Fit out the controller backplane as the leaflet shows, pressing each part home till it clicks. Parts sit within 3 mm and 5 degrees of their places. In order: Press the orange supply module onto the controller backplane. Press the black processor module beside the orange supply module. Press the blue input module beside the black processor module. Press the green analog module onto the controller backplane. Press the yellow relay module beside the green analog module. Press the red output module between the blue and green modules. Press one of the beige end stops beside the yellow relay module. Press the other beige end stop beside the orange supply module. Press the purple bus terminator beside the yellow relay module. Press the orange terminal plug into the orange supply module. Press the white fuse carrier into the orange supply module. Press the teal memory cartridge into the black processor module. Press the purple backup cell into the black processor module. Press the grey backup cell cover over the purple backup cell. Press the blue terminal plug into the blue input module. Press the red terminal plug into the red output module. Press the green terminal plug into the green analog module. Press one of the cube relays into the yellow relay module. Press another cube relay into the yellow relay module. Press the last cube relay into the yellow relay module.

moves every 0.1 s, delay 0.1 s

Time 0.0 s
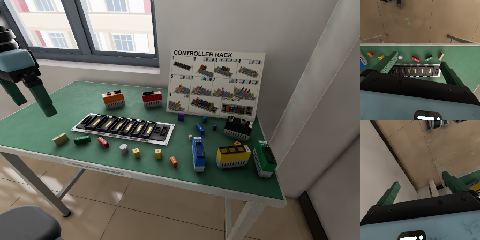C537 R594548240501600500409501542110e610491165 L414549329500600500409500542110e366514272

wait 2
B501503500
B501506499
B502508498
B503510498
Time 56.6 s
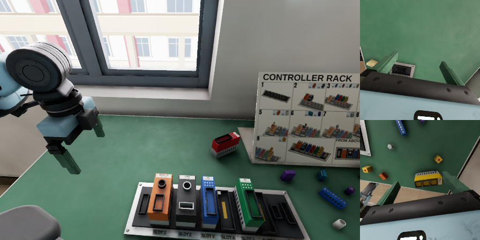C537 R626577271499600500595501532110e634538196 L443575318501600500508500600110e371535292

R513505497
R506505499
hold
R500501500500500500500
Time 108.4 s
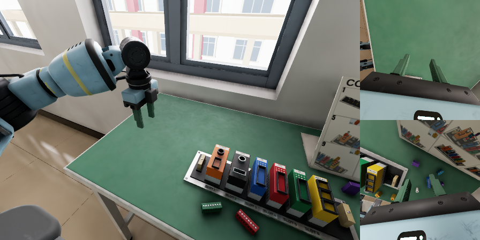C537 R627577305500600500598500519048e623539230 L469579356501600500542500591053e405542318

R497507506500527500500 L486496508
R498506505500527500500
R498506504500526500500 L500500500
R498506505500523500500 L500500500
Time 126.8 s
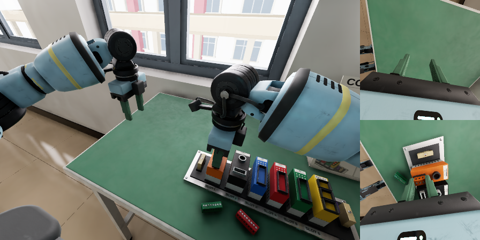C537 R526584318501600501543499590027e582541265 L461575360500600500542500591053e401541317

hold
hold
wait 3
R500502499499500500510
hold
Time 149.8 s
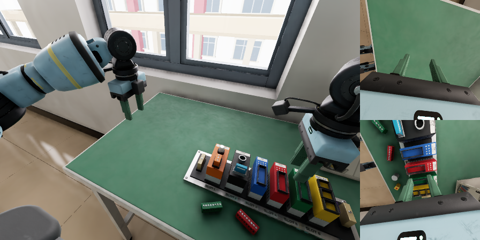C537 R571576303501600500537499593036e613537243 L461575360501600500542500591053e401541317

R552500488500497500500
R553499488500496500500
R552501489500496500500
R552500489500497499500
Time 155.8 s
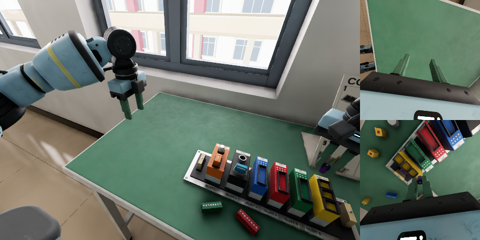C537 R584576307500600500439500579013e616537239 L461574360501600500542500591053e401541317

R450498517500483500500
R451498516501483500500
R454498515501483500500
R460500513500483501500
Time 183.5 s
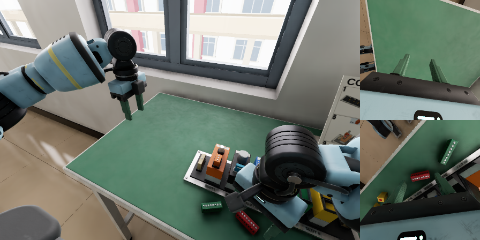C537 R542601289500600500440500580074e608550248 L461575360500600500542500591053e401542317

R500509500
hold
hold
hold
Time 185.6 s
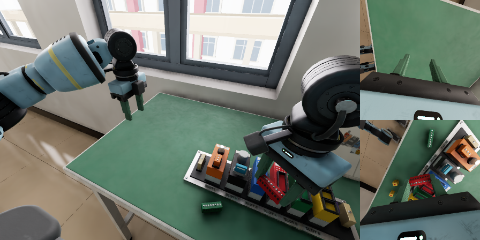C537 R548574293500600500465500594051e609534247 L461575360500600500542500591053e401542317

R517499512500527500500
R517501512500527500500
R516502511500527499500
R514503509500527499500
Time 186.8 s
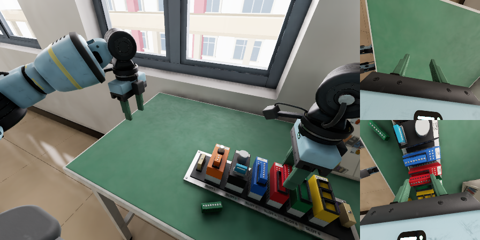C537 R564579303500600500544501590051e612536244 L461575360500600500542500591053e401542317

hold
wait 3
R499501499501500500500
R499503499
R500503500501500501500
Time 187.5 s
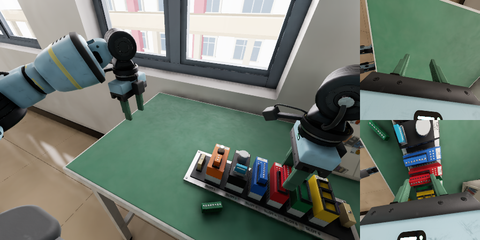C537 R564580303500600500543500590051e612536244 L461575360500600500542500591053e401542317

R500504500
R500505500
R500506500
R500505500
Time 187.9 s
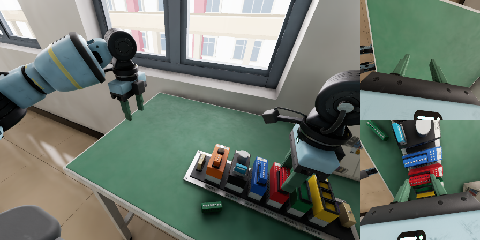C537 R564582303499600501543499590051e613538243 L461575360500600500542500591053e401542317

R500507499
R500508499
R500510499e500500500
R500511499
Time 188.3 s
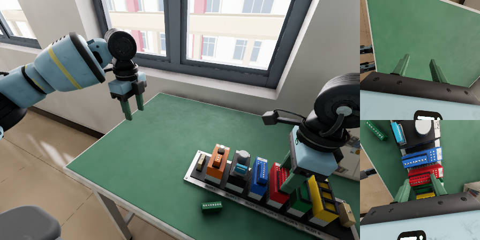C537 R564583303499600502544499590051e613538243 L461575360500600500542500591053e402542317

R500513499
R500512499
R500513499
hold
hold
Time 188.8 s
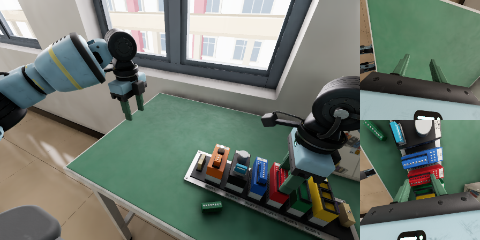C537 R564584304499600502544499590051e613538243 L461575360501600500542500591053e402542317

R500507499
R500502499499500500510
R500501499
hold
hold
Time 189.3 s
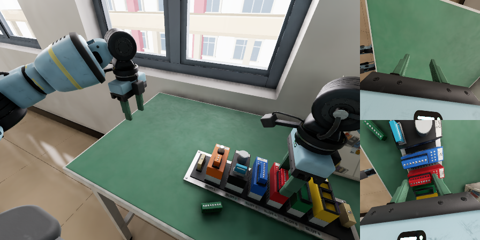C537 R564584303499600501543499590061e613538243 L461575360500600500542500591053e401542317

R500498500
R500489500
R498479500500499500476
R489475499500496500500
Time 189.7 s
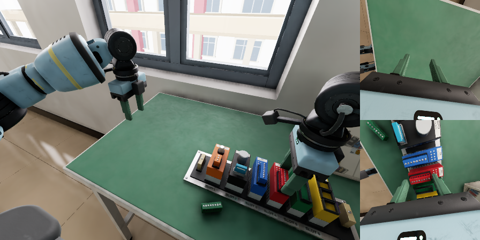C537 R564581303499600501543499590061e613537243 L461575360500600500542500591053e401542317

R479476497500493500500
R466485495500488499500
R454495493500484499500
R449500493499483500500
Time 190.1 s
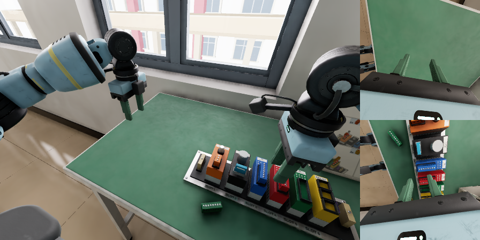C537 R549573301500600501527499596037e606532249 L461575360500600500542500591053e401542317

R450501493499483500500
R453503493500483500500
R457505493500483500500
R463512494500486500500e477501514
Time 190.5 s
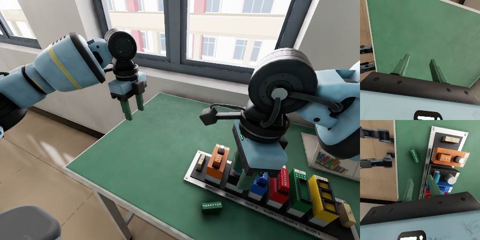C537 R531574298500600500504500600037e597532256 L461575360500600500542500591053e401542317

R469518495500490500500
R481521497500495500500
R491520498
R497514499
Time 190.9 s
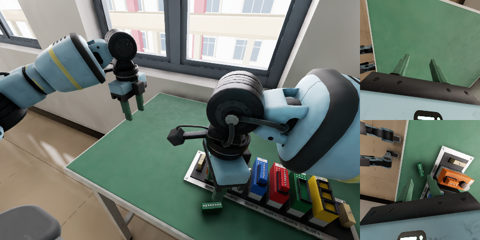C537 R520582297501600500492500600037e588534262 L461576360500600500542500591053e402542317

R500508500
hold
hold
R500500500
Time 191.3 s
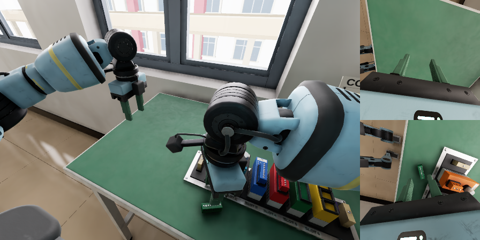C537 R519585296500600500492500600037e588537262 L461576360500600500542500591053e401542317

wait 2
R503511501
R506522502
R506531502
R505534501
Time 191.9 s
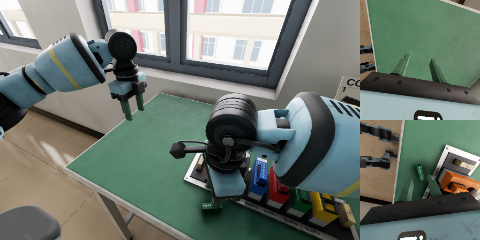C537 R521591297500600500492500600037e589539262 L461576360500600500542500591053e401542317

R503531500
R501524500
R500516500
R500509500
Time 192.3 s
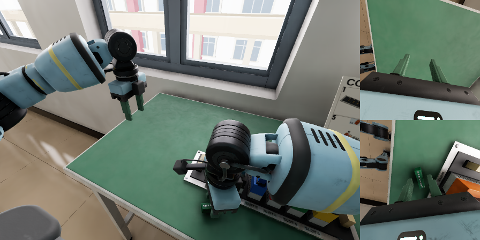C537 R522604297500600500492500600037e590547262 L461576360500600500542500591053e401542317

hold
hold
hold
R500500500500500500463
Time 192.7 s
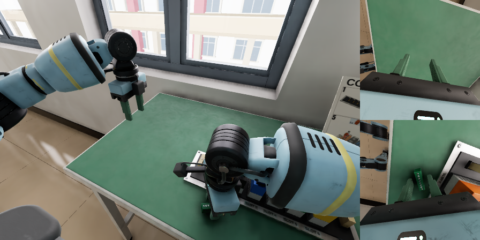C537 R522605297500600500492500600037e590548261 L461576360500600500542500591053e401542317

hold
hold
hold
hold
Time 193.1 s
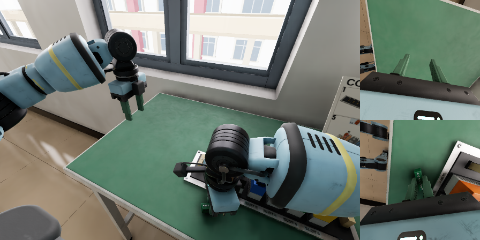C537 R522605297500600500492500600014e590548261 L461576360500600500542500591053e401542317

hold
R500493500
R500481500
R501467500
R501454501
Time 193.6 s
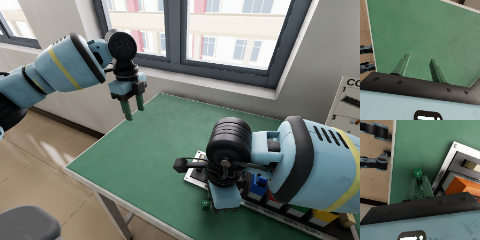C537 R522600297500600500492500600014e590546261 L461576360500600500542500591053e401542317

R506449501500499500500
R514453501500497500500
R520463501500493500500
R522477500500487500500
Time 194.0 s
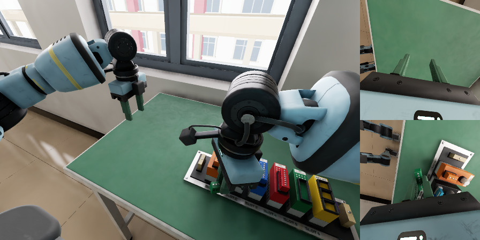C537 R526579297500600501488499599014e592536260 L461576360501600500542500591053e401542317

R523488501500483500500
R526493501500481500500
R529497501500481500500e517499488
R531499501500481500500
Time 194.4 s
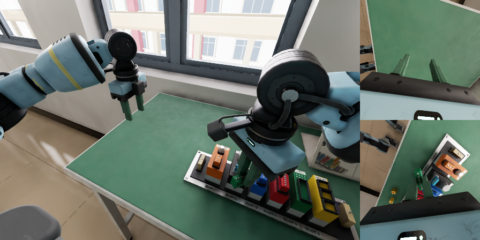C537 R537573298500600500463499593014e599533255 L461576360501600500542500591053e401542317

R532500501500481500500
R533500501500481499500
R533500501500481499500
R533500501500481500500
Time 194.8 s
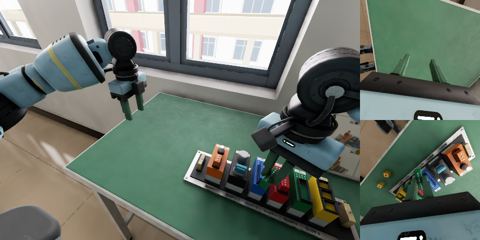C537 R553573298500600500435500576014e609535247 L461575360501600500542500591053e401542317

R531501501500481500500
R529502501500481500500
R525503501500481500500
R522504500500482500500
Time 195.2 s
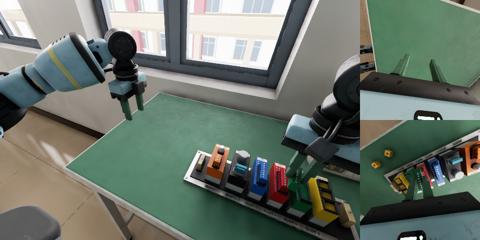C537 R564573298500600500418500557014e613537242 L461575360501600500542500591053e401542317

R520507500500486500500
R519512500
R515513500
R507510500
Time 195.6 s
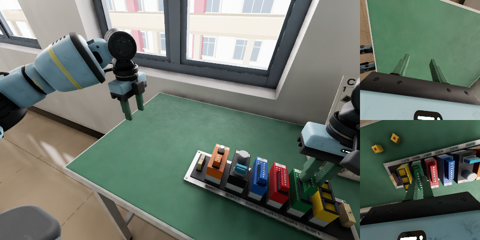C537 R573577298500600500410500543014e617540238 L461575360500600500542500591053e401542317

R501506501501499499500
hold
R500501500500500500500
hold
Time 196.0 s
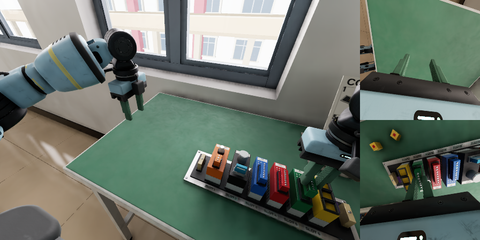C537 R574580298501600500409500542014e618541237 L461575360500600500542500591053e401542317

hold
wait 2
R500501500500501500500
R500503500
R500504499
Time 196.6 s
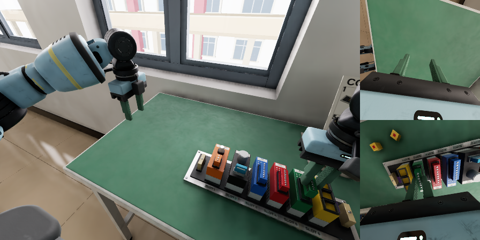C537 R574580298500600500410500543014e618541237 L461575360500600500542500591053e401542317

R501504499501501500500
R501504500
R500505500500500500500
R499505500
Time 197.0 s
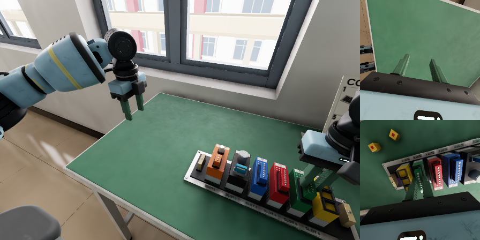C537 R574582298500600501410500544014e619542236 L461575360500600500542500591053e401542317

R500507500
R500508500
R500510500
R500511500
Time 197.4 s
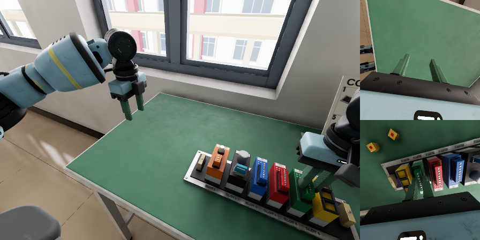C537 R574583298500600501410500544014e619543236 L461575360501600500542500591053e402542317

R501513500
R501512500e500502500
R501513500
hold
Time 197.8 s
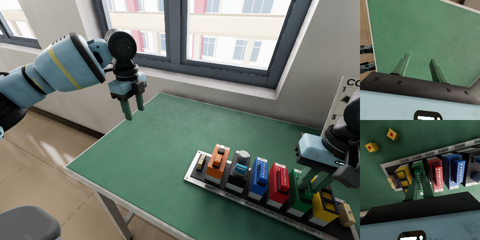C537 R574584299500600501410500544014e619543237 L461575360501600500542500591053e402542317

hold
R501507500
R501502500500500500510
R501501500
hold
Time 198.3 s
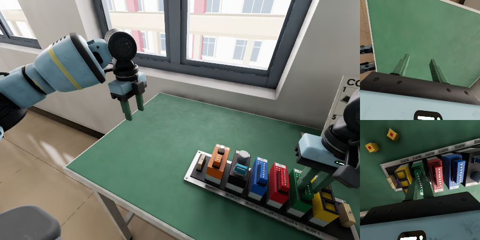C537 R574584298500600501410500544015e619543236 L461575360500600500542500591053e401542317

R500500500500500499500
R500498500
R501489500
R504482498500501500517
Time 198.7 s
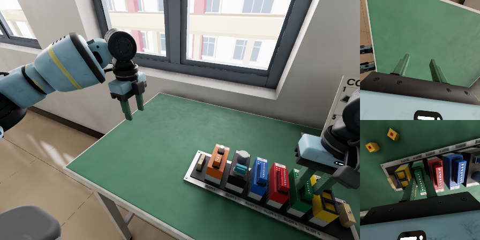C537 R574584298501600501410500544024e619543236 L461575360500600500542500591053e401542317

R515485492500503500500
R529493485500505500500
R541499479500507501500
R546502476500509501500
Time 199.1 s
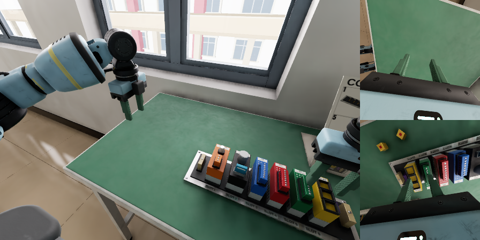C537 R581578295501600501412500548041e622541231 L461575360501600500542500591053e402542317

R547502475500509500500e518499460
R548502475499509499500
R548502475499509500500
R548503475500509500500
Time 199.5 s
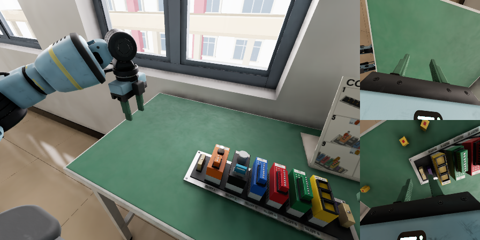C537 R602579284500600501419500559041e630542214 L461576360501600500542500591053e401542317

R548502475500509500500
R548502475500509500500
R548502475500509499500
R548502475499508499500
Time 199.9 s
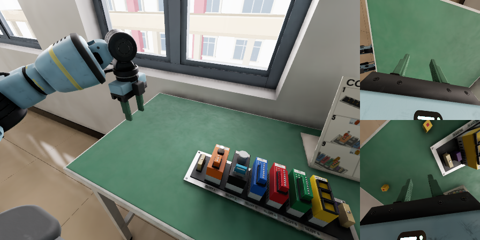C537 R626580271500600501430499571041e634544195 L461576360501600500542500591053e401542317

R548502475499508500500
R548502475500509500500
R548503475500510499500
R545504476500510499500
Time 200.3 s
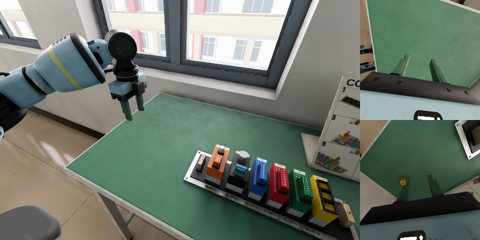C537 R644581262499600500438499579041e634544187 L461576360501600500542500591053e401542317

R535506481500507500500
R525507487499504500500
R514506494
R505505498500500499500
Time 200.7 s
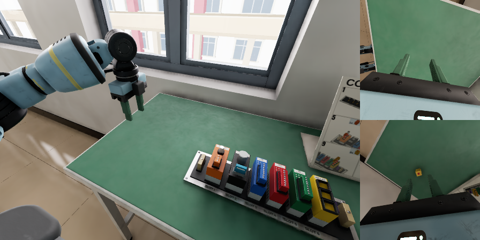C537 R660584253499600500447500585041e634545182 L461576360500600500542500591053e401542317

hold
R500501500
hold
hold
hold
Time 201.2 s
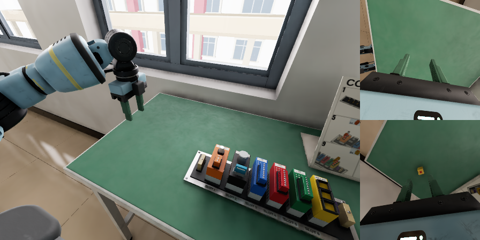C537 R662585252500600500447500585041e634545182 L461576360500600500542500591053e401542317

R501511501500497500500e500499498
R502523502500494500500
R502530502500495500500
R501533501500497500500
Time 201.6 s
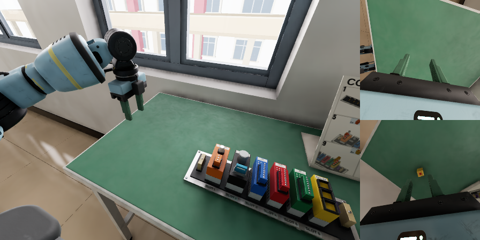C537 R662591253500600500443500582041e634545182 L461575360500600500542500591053e401542317

R501529500
R500522500
R500515500
R500508500
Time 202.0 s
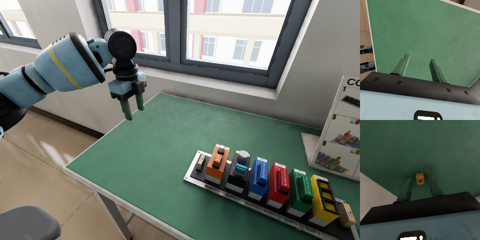C537 R662603253500600500442500581041e634548182 L461575360500600500542500591053e401542317

R500503500
R500501500
hold
R500500500500499500500
hold
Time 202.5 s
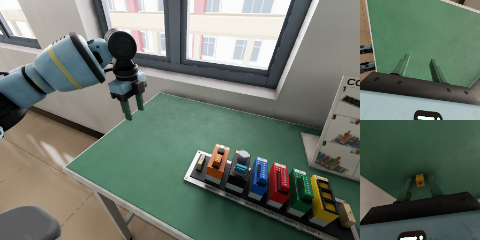C537 R662604253500600500441500581041e634549182 L461575360500600500542500591053e401542317

hold
R500500500500500500460
hold
hold
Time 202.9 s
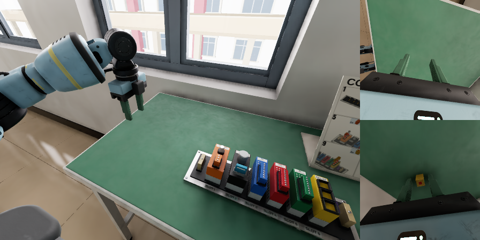C537 R662604253500600500441500581034e634549182 L461575360500600500542500591053e401542317

hold
R499498500
R495490503
R489482507
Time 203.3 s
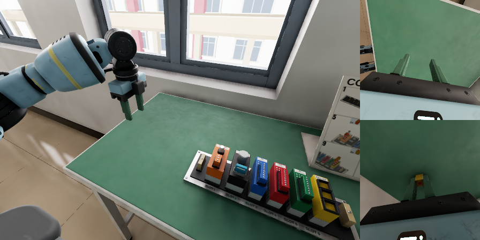C537 R662604253500600500441500581018e634548181 L461575360500600500542500591053e401542317

R476478516500496500500
R464479524500492500500
R458482528500491500500
R457486528500491501500e500495521
